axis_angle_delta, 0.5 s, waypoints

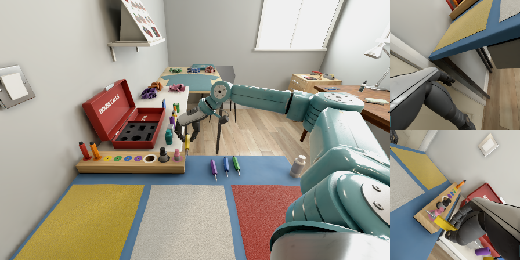R 507 -439 956, 13 -3 -99, 76 64 9, 14, tips 15 30 125, 21 59 126, 4 60 125. L 332 106 794, -3 0 -100, -100 0 3, 96, tips 15 12 123, 21 -106 124, 4 -106 125. Base. Head -50 32. Camera 155 -69 1313, 55 -65 -53, -77 -64 0

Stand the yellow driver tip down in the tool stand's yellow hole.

right position: 6.4 12.6 5.9; rotation: -0.60 -0.76 0.26 33.0; gripper: 0.1; thumb: 0.1 1.5 -0.4; index: 0.0 -0.9 -0.3; middle: 0.0 -0.3 -0.1
base: 0.0 0.0 0.0
head: 0.2 0.1
